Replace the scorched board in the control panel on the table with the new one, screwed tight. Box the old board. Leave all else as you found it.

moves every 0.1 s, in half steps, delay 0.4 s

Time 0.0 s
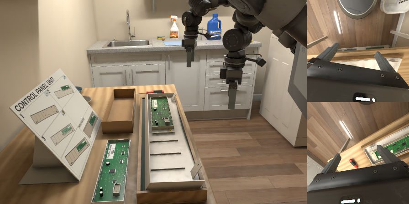C523 R544573550500600500473500404110e604495565 L566583447500600500473500404110e552491390

hold
R500496500 L500496500
R500484500e500484500 L500484500e500484500
R500470500e500468500 L500470500e500468500
R501456498e500458500 L500458500e500458500
R503448499e501454498 L503448499e504454497
R500450500e501454498 L501448498e504454497
R500454500e501456498 L500454500e501456498
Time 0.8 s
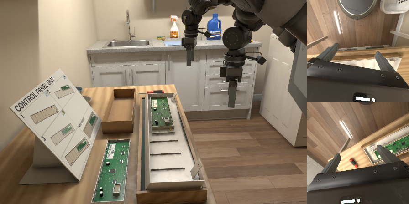C523 R544571550500600500473500404110e604494565 L566581447500600500473500404110e552490389

R500458500e500460500 L500460500e500460500
R500460500e500460500 L500462500e500460500
R500460500e500460500 L500460500e500460500
R500462500e500460500 L500462500e499462502
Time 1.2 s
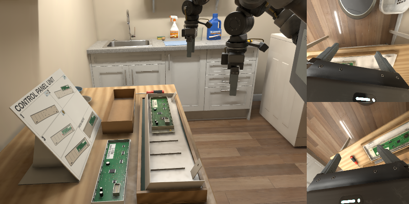C523 R544560550500600500473500404110e605484564 L566570447500600500473500404110e553480389

R501462498e499460502 L500462500e499462502
R501460498e499460502 L500462500e499460502
R500466500e498462504 L500466500e496462503
R500480500e498474504 L500478500e495474504
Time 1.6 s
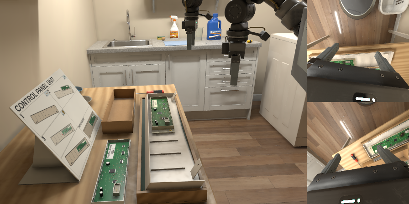C523 R544550550500600500473500404110e605473564 L566560447500600500473500404110e553469389

hold
hold
hold
hold
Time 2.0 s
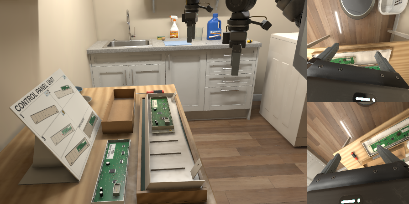C523 R544543550500600500473500404110e604465565 L566554447500600500473500404110e552462390

hold
B501500498
B505500491
L500500500 B512500480
R497502505 L498500504 B519499469
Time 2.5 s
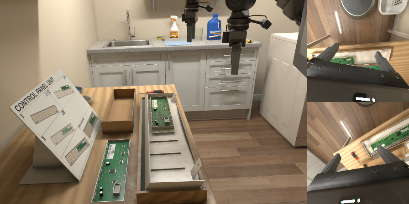C523 R544544550500600500473500404110e604465565 L566554447500600500473500404110e552462390

R496504507 B526499458
R498504508 B532499449
R500502504 B537498441
L501500503 B541497432
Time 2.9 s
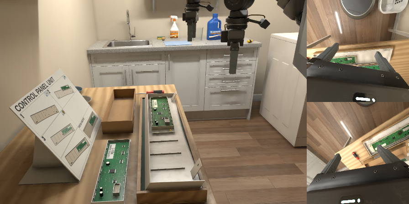C523 R545543555500600500469500405110e607465569 L563553451500600501469500405110e545461397

B543497429
R503500504 B546497426
B547497424
B547497423
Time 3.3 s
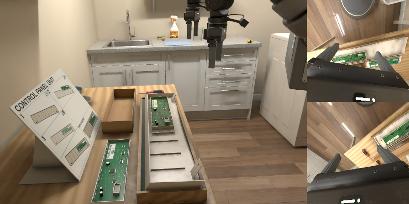C523 R550543576500600500456500410110e612465579 L553553470500600500456500410110e529461416

B546497425
B543497430
B539497436
B535498443
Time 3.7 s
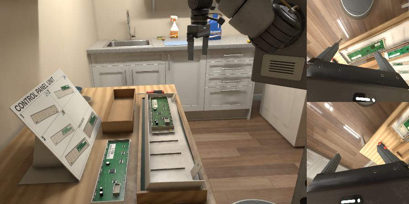C523 R566543609500600500435500424110e629465598 L542554506500600500435500424110e503461465

B530498453
B524498461
R497498496 B517499473
L500498496 B510499485
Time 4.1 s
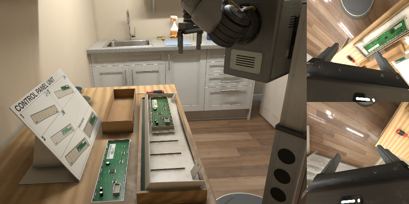C523 R583544630500600500422500438110e641465606 L540554534500600500422500438110e496461495

R497496494 L498498492
L498498492
hold
hold
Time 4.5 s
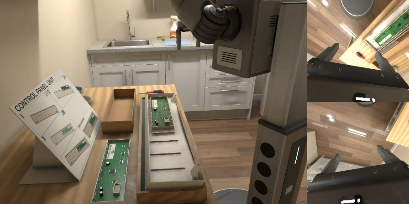C523 R597544643500600500414500448110e651465611 L542554553500600500414500448110e493461520

hold
hold
hold
hold
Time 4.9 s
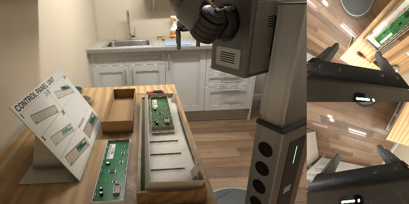C523 R596543642500600500414500449110e650465611 L541553552500600500414500449110e492461520

hold
L500500500
R503502499500492500460 L495506504500496500460 B500500500
R508510493500472500460 L484522512500486500460
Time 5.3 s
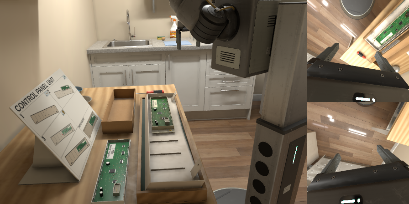C523 R597543643500600500414500449110e651465611 L542553553500600500414500449110e492461520

R513518484500448500460 L471540521500474500460
R518522480500428500460 L460558528500464500460
R522528476500412500464e529494497 L452570535500458500466
R526532473500400500500 L444578541500452500500
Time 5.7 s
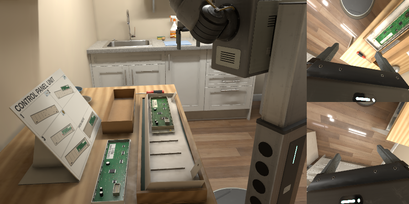C523 R597544642500600500417500444103e652465611 L541554553500600500415500447103e491463521

R528534469500394500500e537512506 L440584545502446501500
R530534469500392500500e536518510 L440588545502444501500
R530536469498390499500e536524513 L439588547502444501500
R528536469498390499500e533522511 L437588546502444501500
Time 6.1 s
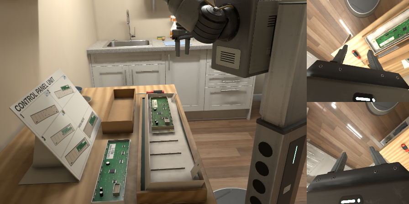C523 R602549637500600500462500408054e658465611 L532568560500600500434500425048e485475526

R528536469500390500500 L437586546500448500500
R529534468500390500500e531524510 L436580547500456500500
R529532468500392500500e532530512 L436568547502468501500
R529534470500390500500e528520506 L440554545504482502500
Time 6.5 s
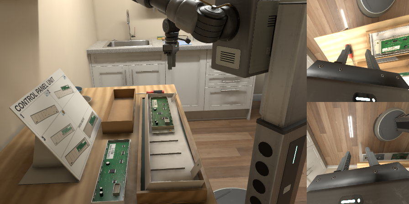C523 R608557631500600500542500409045e666469614 L518587569500600500470500405048e480492530

R529534470500392500500e521512502 L450540539
R528534469498394499500e525528509 L461528531502498501500
R527532471498398499500e526536511 L472518523
R525530475500410500500e521526507 L484508512
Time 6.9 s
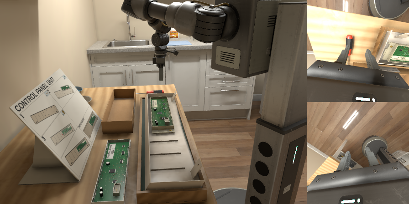C523 R614565624500600500596500470045e673474616 L504604579500600499499499400048e479504533

R520524479500424500500e516514504
R514518482500442500500e510510503
R509512487500460500500e508506502
R506506494500480500500
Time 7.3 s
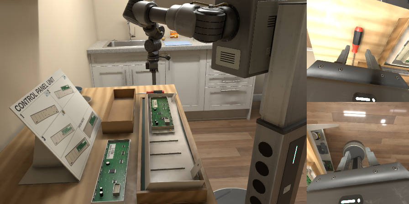C523 R620572618500600500588500547045e678480617 L496609585500600500501500400048e480508534

hold
hold
L500500500
hold
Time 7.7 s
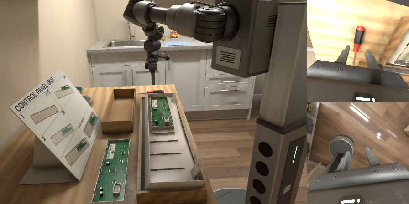C523 R623576615500600500564500577045e679481618 L496609585500600500501500400048e480508534

hold
L491518500
L481536501500498500500
L477548501
L477550501500498500500
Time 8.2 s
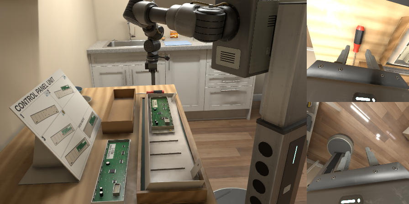C523 R623576615500600500563500577045e679481618 L496609585500600500501500400048e480508534

L484550500500498500500
L493548501
L498540499
L500528500
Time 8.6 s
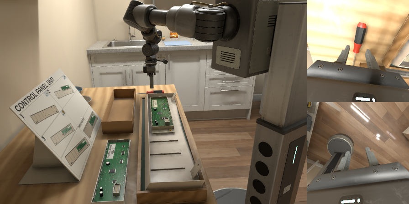C523 R624576615500600500563500577045e679481618 L492616585500600500502500400048e480513535

L500516500
hold
hold
hold
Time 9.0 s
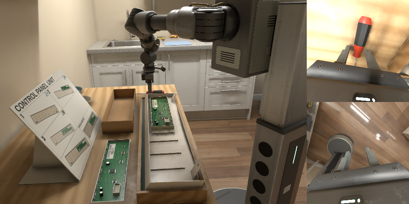C523 R623576615500600500563500577045e679481618 L490627585500600499503499400048e482522536

L498500499500500500460
L498500499500500500460
L500500500500498500460
L501500498500500500471
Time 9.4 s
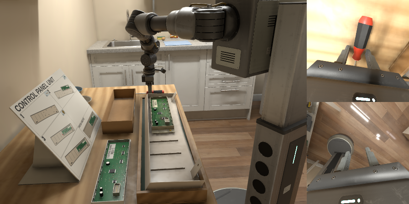C523 R624576615500600500563500577045e679481618 L490628585500600500503500400047e482522536

L501500498500500500500
hold
hold
L500472500
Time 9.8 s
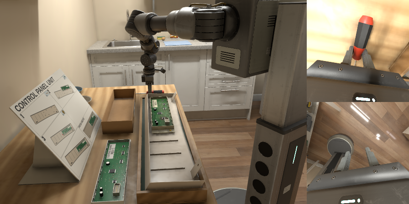C523 R623576615500600500563500577045e679481618 L490628585500600500503500400028e481522536

L500442500
L500414500
L505402496
L524400481
L545412463
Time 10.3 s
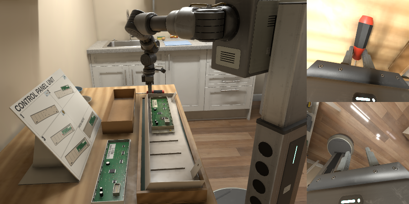C523 R623576615500600500563500577045e679481618 L490624585500600500503500400028e480517535

L556438451e490448476
R496498498499502502500 L560466448e493464483
R477490497493520505500 L551482455
R453484495485540508500 L538490466
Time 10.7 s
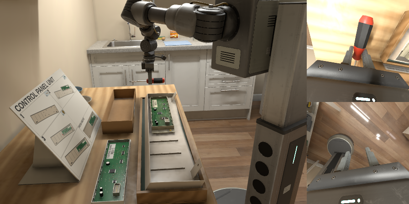C523 R623576615500600500563500577045e679481618 L494604583500600500503500400028e477503530

R429478494479558514500 L521496482
R412470491474572518500
R401464490469584520500e490512506
R394462491465590520500e486516509
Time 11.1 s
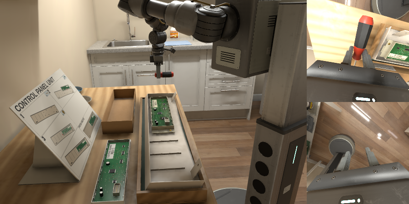C523 R620575614497600496571505570045e678482618 L505596573500600500503500400028e476497527

R390460489459588517500e482524513
R390460489451584510500e475530516
R392460490444582507500e470538518
R394460491443578506500e473540517
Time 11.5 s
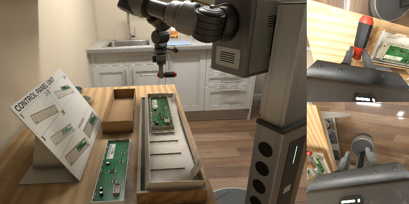C523 R600568612478596482595525518045e675484620 L507596571500600500503500400028e476497527

R407464491447566506500e476538515
R421468494454556505500
R439474495464544504500
R456482497475532505500
